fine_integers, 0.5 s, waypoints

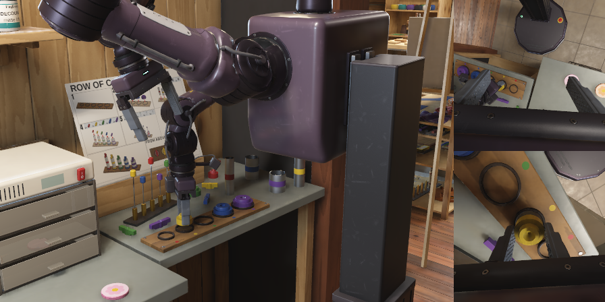R 435 -7 48, 0 0 -100, -81 58 0, 41. L 297 200 370, -26 -27 -93, -8 96 -26, 110. Base. Camera -532 1008 654, 60 -75 -29, -78 -63 -1
43472,-695,4788,14356,-27943,-5,4069,29713,20034,36976,601,-28465,3956,11000,0,0,0

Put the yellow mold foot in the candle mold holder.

43416,-687,3378,14287,-27851,90,3070,29725,20014,36977,605,-28466,3941,11000,5,-6,-1
